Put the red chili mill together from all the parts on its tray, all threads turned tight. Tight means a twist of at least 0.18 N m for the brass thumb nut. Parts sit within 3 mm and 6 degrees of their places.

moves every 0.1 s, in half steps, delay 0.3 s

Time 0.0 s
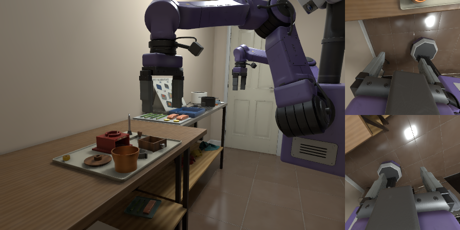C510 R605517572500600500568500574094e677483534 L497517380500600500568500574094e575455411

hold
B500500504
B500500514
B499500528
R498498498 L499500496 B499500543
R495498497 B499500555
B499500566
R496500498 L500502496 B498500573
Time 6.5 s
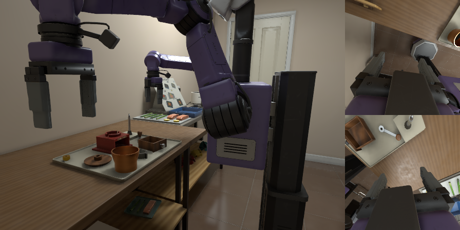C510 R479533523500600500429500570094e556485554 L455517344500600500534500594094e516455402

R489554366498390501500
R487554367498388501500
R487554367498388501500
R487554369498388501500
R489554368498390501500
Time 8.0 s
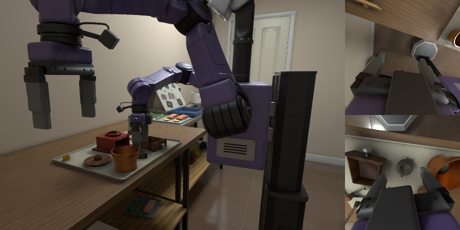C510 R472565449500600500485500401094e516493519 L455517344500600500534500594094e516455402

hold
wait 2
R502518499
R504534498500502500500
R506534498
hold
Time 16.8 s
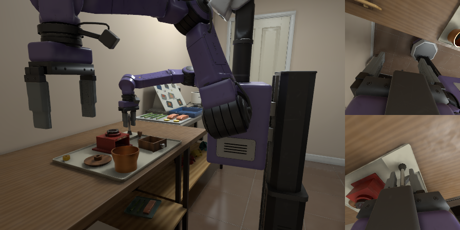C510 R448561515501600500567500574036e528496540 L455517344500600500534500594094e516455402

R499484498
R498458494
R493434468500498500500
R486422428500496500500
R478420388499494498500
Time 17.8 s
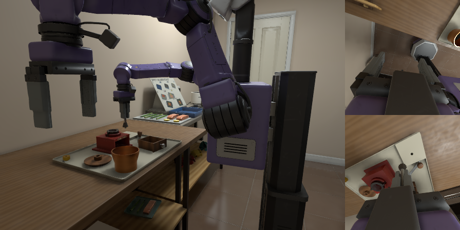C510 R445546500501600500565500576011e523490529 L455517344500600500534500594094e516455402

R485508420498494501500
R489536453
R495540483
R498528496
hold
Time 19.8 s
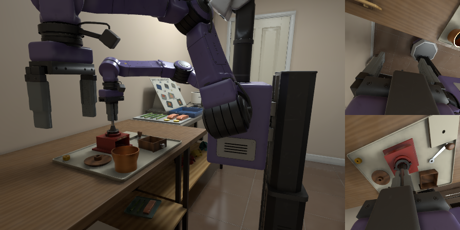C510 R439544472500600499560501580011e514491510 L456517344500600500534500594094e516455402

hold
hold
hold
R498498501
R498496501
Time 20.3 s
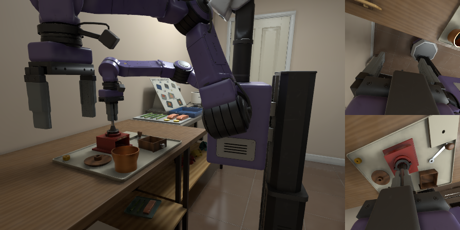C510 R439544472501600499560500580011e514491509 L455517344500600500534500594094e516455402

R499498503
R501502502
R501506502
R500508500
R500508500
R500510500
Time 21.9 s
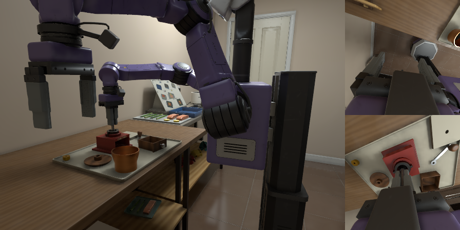C510 R439549472501600499560500580011e513494511 L455517344500600500534500594094e516455402

R500500500500500500524
hold
hold
hold
R502492499 L501504508502500499460
R502470499 L503516529504498498460
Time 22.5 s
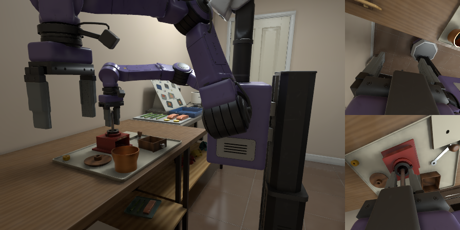C510 R439550472501600499560500580035e513494511 L455517344500600500534500594094e516455402

R500438500 L505534559508496499460
R500402500 L507552590514494497468e535494512
R507384508 L509564611518494497500e548488500
R527386524 L510572624520492496500e550482486
R547418546 L512576629520492496500e541488490
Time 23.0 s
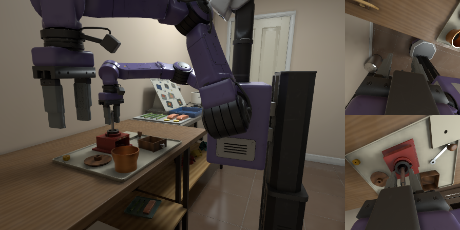C510 R439546472501600499560500580035e514492510 L456519348501600502533498594054e517455404

R567480568 L511576634519492494500e527494498
R578538580500502500500 L510576636519492494500
R584576584 L509576637521492494500
R585586582 L509576633521492494500
R581586577500500500500 L511574627521492494500e490496487
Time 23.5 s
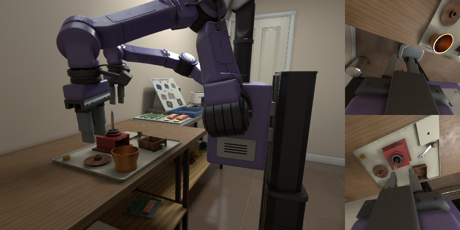C510 R445526478500600500560500580035e520482513 L457534373503599515528485595033e525453403

R574578569 L510566615519492494500e486490465
R560562556 L506552595516494496500e483488457
R541542537 L504536568512496497500
R521522520 L502520536
L500508515
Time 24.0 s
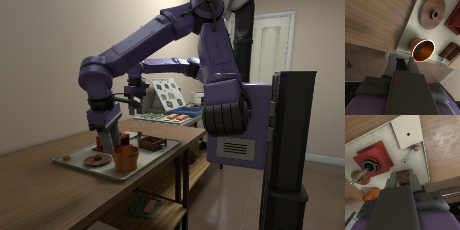C510 R463544496499600499561501580035e536487542 L460551402507595529521470593033e524453402

hold
R502500499
hold
hold
L503522507
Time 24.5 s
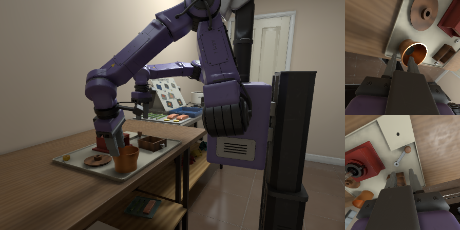C510 R467548500500600500561500580035e538488545 L460555409508594533520466592033e522453400

L508542514
L510554520
L507548517
L505530511
hold
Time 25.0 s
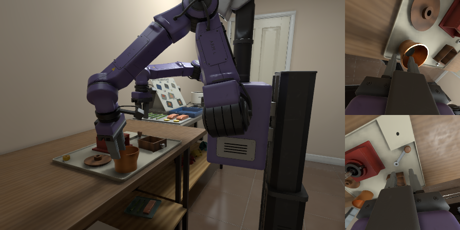C510 R467548500500600500561500580035e538488545 L461559410508594533520466592033e521453400

L501504502
L500500500
hold
L500500500500500500467
L500500500
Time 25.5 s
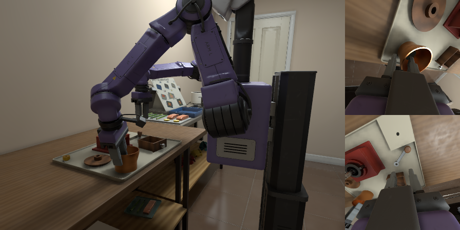C510 R467548500500600500561500580035e538488545 L461564412508594533520466592033e517454401

hold
hold
L500496500
L500476500
L499450503
L497422508e555498529
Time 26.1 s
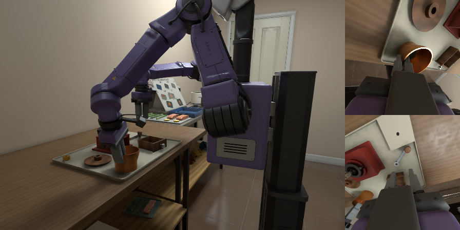C510 R467548500500600500561500580035e538488545 L461564412508594533520466592010e517454401

L497432510e547506541
L497458508e529508538
Le508504514
hold
hold
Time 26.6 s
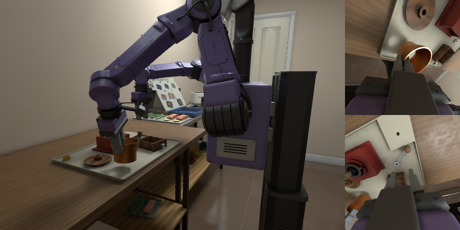C510 R467548499500600500561500580035e538488545 L461554413507594533519466592009e525454404

hold
hold
hold
hold
hold
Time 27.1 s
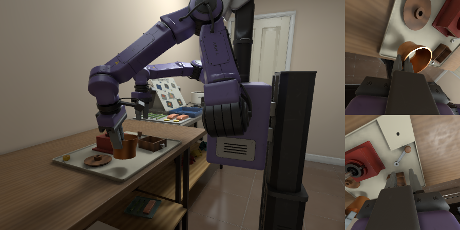C510 R467548499500600500561500580035e538488545 L461553413508594533520466592009e526454406

hold
hold
hold
hold
hold
L481480506e492492480
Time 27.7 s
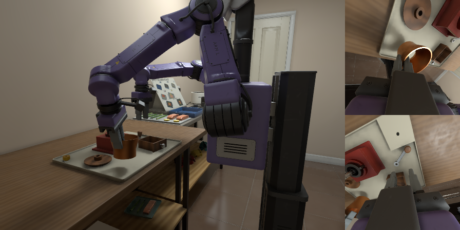C510 R467548500500600500561500580035e538488545 L461553413507594533520466592009e525454406

L459460515e480488456
L428434525e466488449
L409418535e454498462
L397404549503500501500e450508484
L401400564
L420404589
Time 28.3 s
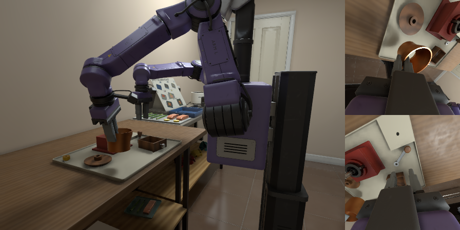C510 R467548500500600500561500580035e538488545 L453546416508594533520466592009e523453401

L443410610
L471424631e473516520
L494436643e480514521
L508446646e479514517
L515456637e477514514
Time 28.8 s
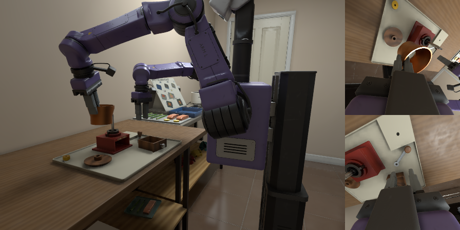C510 R467548500500600500561500580035e538488545 L435525435508594533520466592009e512456401

L512478603e475514508
L508502568e481510508
L503512533e489506505
Le497502503
hold
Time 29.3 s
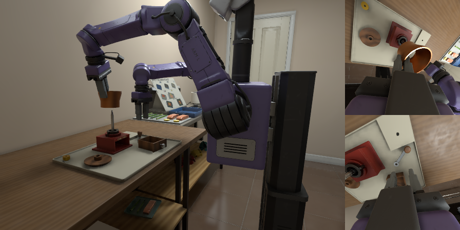C510 R467548500500600500561500580035e538488545 L437517460507594533520466592009e508459404

hold
hold
L502520499504500500500
L500542500508500499500
L500570500508500499500
L499586498506500498500
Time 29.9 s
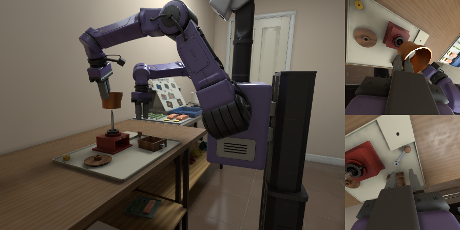C510 R467548500500600500561500580035e538488545 L437519463507594534520465592009e507460405

L499596498
L502596499e474514500
L502580499e475512497
L502560499e479510496
L499534498
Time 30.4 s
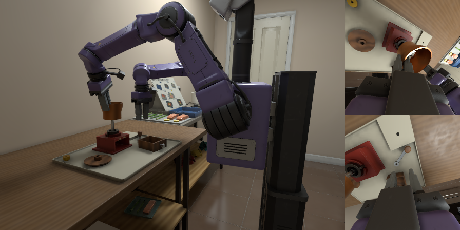C510 R467548500500600500561500580035e538488545 L437534463508592538519462590009e504461405

hold
hold
hold
hold
L500502500
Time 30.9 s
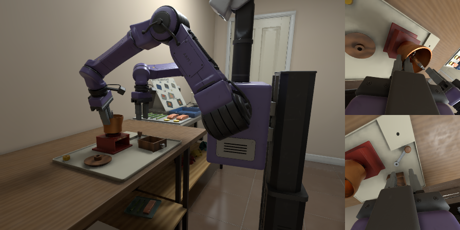C510 R467548500500600500561500580035e538488545 L437545463508592537519462590009e501463405

L501506502
L501512502
L501512502
L500514500
L500512500
L501514497
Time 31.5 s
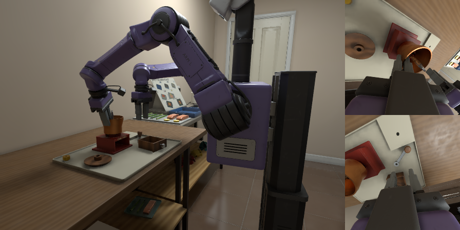C510 R467548500500600500561500580035e538488545 L437546463508592537519462590009e501463405

L502512499
hold
L500504500
hold
hold
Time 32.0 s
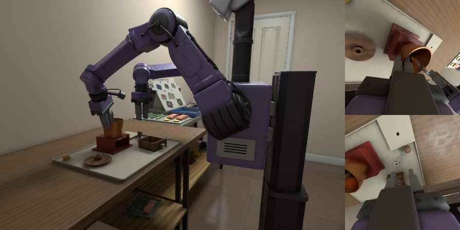C510 R467548500500600500561500580035e538488545 L437549463508592537519462590009e500464406

L500500500500500500517
hold
hold
hold
R502500504 L499496498
R509500516 L498478490
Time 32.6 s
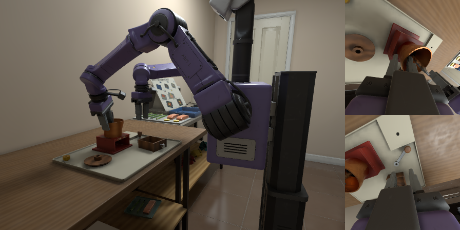C510 R467548500500600500561500580035e538488545 L437549463508592538519461590026e499464406

R515498533 L495458478498500501500
R528498551 L494446448491500504500
R533498564 L493454419479500506500
R531500561 L494500395463500509500
R523500547 L494548386450500510520e520498522
R513500527 L495582398448500510500e504510526
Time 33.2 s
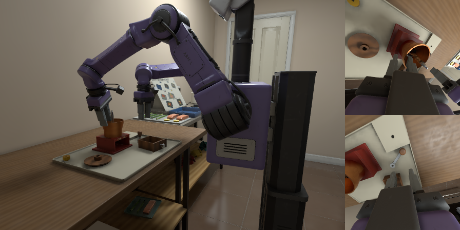C510 R471548507500600500561500580035e543488549 L436542456507594534520466592026e503461403

L496592417454500508500e487514516
L498590442470500506500e476516505
L500582463e472518501
L501570482494500502500e474518504
L501558493
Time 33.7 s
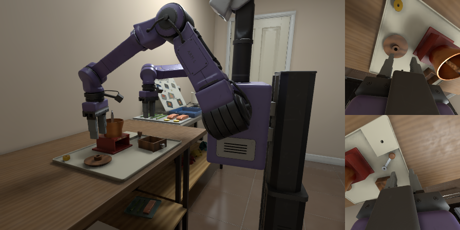C510 R474548513500600499560501580035e548489552 L435554437501600504521495598046e504461405

L499536498
L500518500
hold
hold
hold
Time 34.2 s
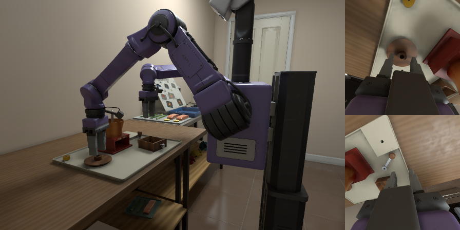C510 R474548513500600500561500580035e548489552 L435567434500600500521500598046e499465406

L500520500
L501536497
L501538497
hold
hold
hold
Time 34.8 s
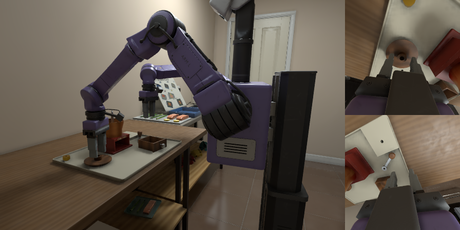C510 R474548513500600500561500580035e548489552 L435569434500600500521500598046e498466407

hold
L500500500500500500460
L500500500500500500460
L500500500500500500471
hold
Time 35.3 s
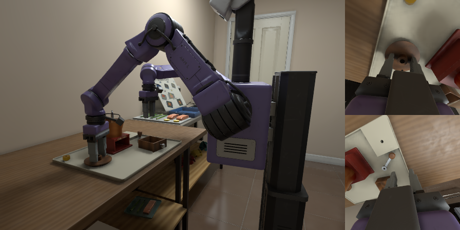C510 R474548513500600500561500580035e548489552 L435572434500600500521500598044e497467407

L500484500
L500458500
L500420506
L501384517
L501362534
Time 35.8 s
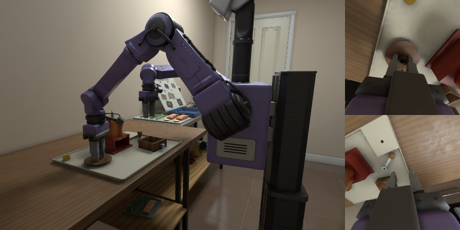C510 R474548513500600500561500580035e548489552 L435570434500600500521500598027e498466407

L500354554
L501360571e516490496
L500370584e502500504
L501392582
L499418567
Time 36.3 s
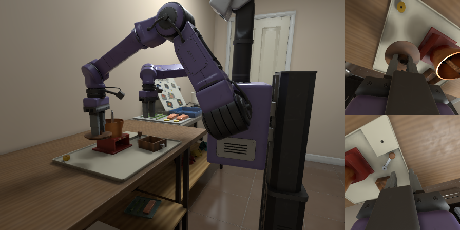C510 R474548513500600500561500580035e548489552 L435546440499600500521500598027e505461405

L501448545
hold
hold
hold
L500500500
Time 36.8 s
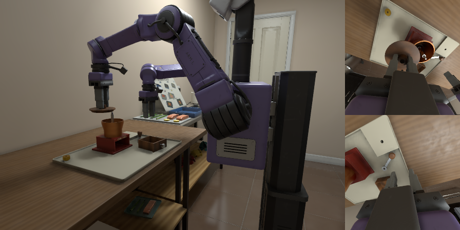C510 R474548513500600500561500580035e548489552 L435526454500600500521500598027e504462407

hold
L503500512
L507500534e487510505
L513500559e483520516
L517500579e474528521
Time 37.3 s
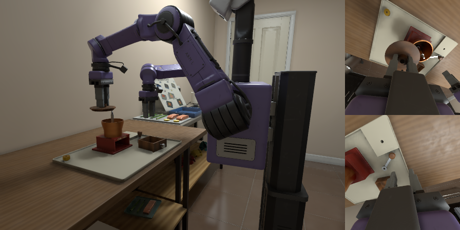C510 R474548513500600500561500580035e548489552 L435526455500600500521500598027e504462407

L516504582e476532527
L515508569e478528524
L510516546e482522514
L505522524e486512503
L501526508e488506498
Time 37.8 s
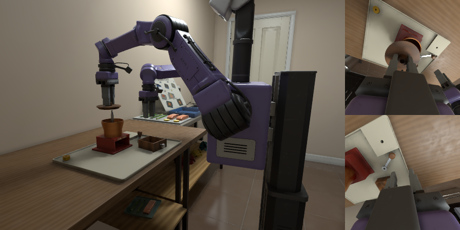C510 R474548513500600500561500580035e548489552 L438526468500600500521500598027e500466411

L500528500e495502498
L502524499e497502499
hold
hold
L500500500
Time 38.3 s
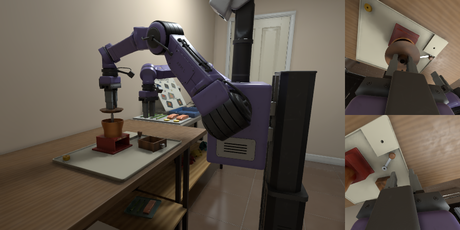C510 R474548513500600500561500580035e548489552 L439531472500600500521500598027e497469412

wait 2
L500502500
L500504500
L502508499
L502510499
L502510499
L500508500
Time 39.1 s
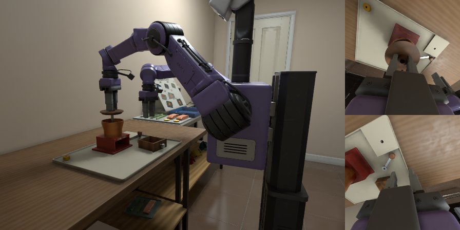C510 R474548513500600500561500580035e548489552 L439533472500600500521500598027e497469412

L500510500
L500512500
L500514500
L500514500
L500514500
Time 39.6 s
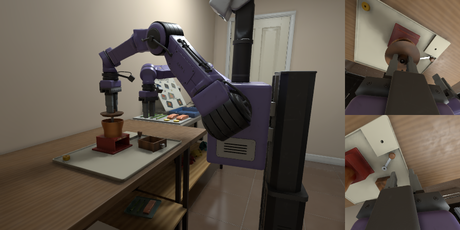C510 R474548513500600500561500580035e548489552 L439535472500600500521500598027e497470412

L500514500
L502514499
L502512499
L500512500
L500512500
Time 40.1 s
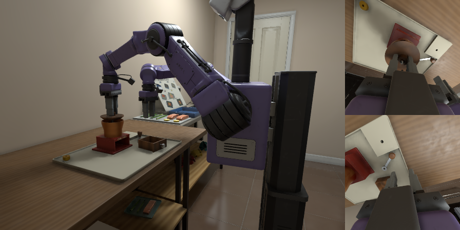C510 R474548513500600500561500580035e548489552 L439538472500600500521500598027e497470413

L500514500
L500514500
L500510500
hold
hold
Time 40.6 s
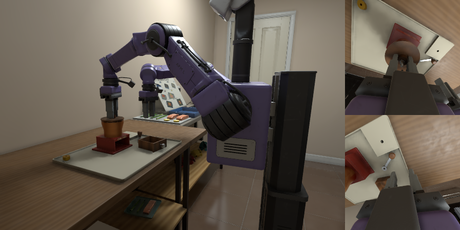C510 R474548513500600500561500580035e548489552 L439541472500600500521500598027e497470413

L499502498500500500518
hold
hold
hold
R502500504 L502494499
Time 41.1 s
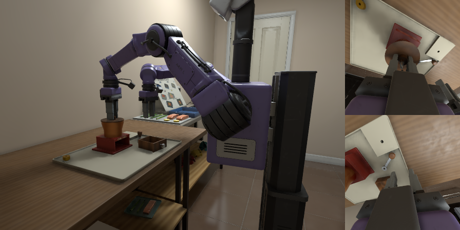C510 R474548513500600500561500580035e548489552 L439542472500600500521500598045e497471413

R499500524 L502472499
R498500553 L507448501500498500500
R496498590 L533442506500490500500
R494498617 L566458514500480500491e534466482
R494498632 L601500530500468500500e534466484
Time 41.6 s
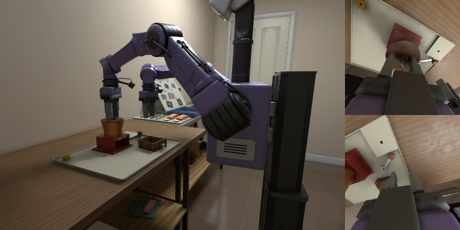C510 R474548515500600500561500580035e548489552 L439540472500600500521500598045e497470413

R494500632 L615536548500460500500e522480491
R495500610 L602564575499460498500e499512518
R495502582 L578574596499464498500e473542539
R496502547 L550578590499474498500e457560543
L529582570502484499500e457560537
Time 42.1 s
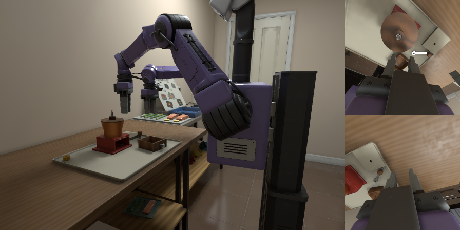C510 R472548539500600499561501580035e554491556 L455538477499600500502500600036e503465410

L514584540502492499500e465550525
L508586519e467542515
R501498497 L502578506e469536508
L501568502e476528504
L498542501e486518502
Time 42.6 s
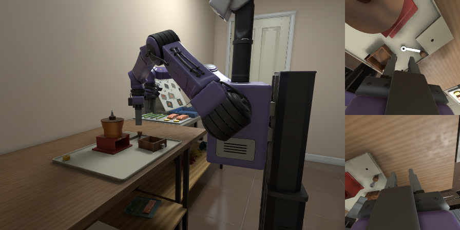C510 R472548548500600499561500580035e555492557 L464556493500600499487501599036e495476419

L500522500
hold
hold
hold
L500520500
